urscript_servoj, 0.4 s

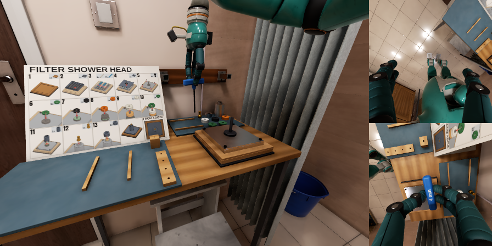R joints 46 88 -15 102 94 -104 65, 415 -439 221, 2 2 -100, 79 -62 0, 11, tips 0 -14 145, 12 12 146, -12 15 146. L joints 121 78 -65 115 -53 102 -16, 342 184 389, 0 -7 -100, 4 -100 7, 126, tips 0 75 145, 12 -74 147, -12 -74 147. Torso joints 465. Base. Head -52 22. Camera 165 -73 251, 58 -73 -37, -78 -62 0
servoj([0.8028, 1.5379, -0.2653, 1.7829, 1.6491, -1.8165, 1.1375]) # right
rq_move(234) # right
set_thumb([0.000, -0.014, 0.145]) # right
set_index([0.012, 0.012, 0.146]) # right
set_middle([-0.012, 0.015, 0.146]) # right
servoj([2.1116, 1.3647, -1.1413, 2.0141, -0.9236, 1.7743, -0.2801]) # left
rq_move(0) # left
set_thumb([0.000, 0.075, 0.145]) # left
set_index([0.012, -0.074, 0.147]) # left
set_middle([-0.012, -0.074, 0.147]) # left
set_torso([0.465])
set_base([0.000, 0.000, 0.0000])
set_head([-0.9002, 0.3828])

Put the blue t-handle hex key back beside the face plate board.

servoj([0.8397, 1.5447, -0.3310, 1.7900, 1.6652, -1.7794, 0.8924]) # right
rq_move(255) # right
set_thumb([0.000, 0.006, 0.136]) # right
set_index([0.012, 0.000, 0.141]) # right
set_middle([-0.012, -0.006, 0.136]) # right
servoj([2.1081, 1.3649, -1.1427, 2.0143, -0.9247, 1.7723, -0.2821]) # left
set_base([0.000, 0.000, -0.0002])
